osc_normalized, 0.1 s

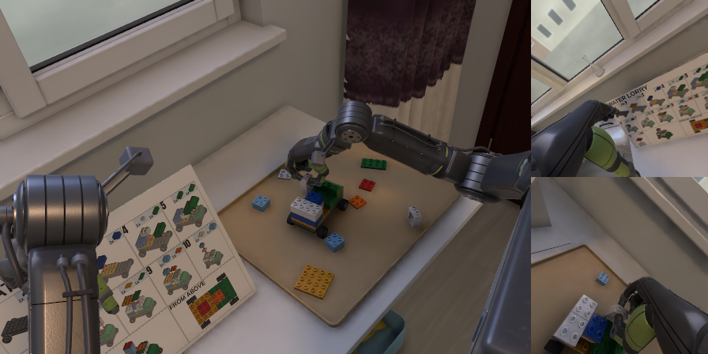R 518 -290 89, -1 0 -100, 100 -5 -1, 3, tips 18 34 106, 19 58 108, 6 45 63, -10 43 56, -22 42 51. L 533 248 366, 0 0 -100, -100 0 0, 96, tips 15 12 123, 21 -106 124, 4 -106 125, -13 -107 122, -28 -104 102. Base. Camera 116 385 835, 45 -59 -67, -84 -53 -9

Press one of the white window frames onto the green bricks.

[-0.001, 0.002, -0.001, 0.000, 0.000, 0.000, 1.00, 0.000, 0.000, 0.000, 0.000, 0.000, 0.000, 0.000, 0.000, 0.000, 0.000, 0.000, 0.000, 0.000, 0.000, 0.000, 0.000, 0.000, 0.000, 0.000, 0.000, 0.000, -1.00, 0.000, 0.000, 0.000, 0.000, 0.000, 0.000, 0.000, 0.000, 0.000, 0.000, 0.000, 0.000, 0.000, 0.000, 0.000, 0.000, 0.000, 0.000]
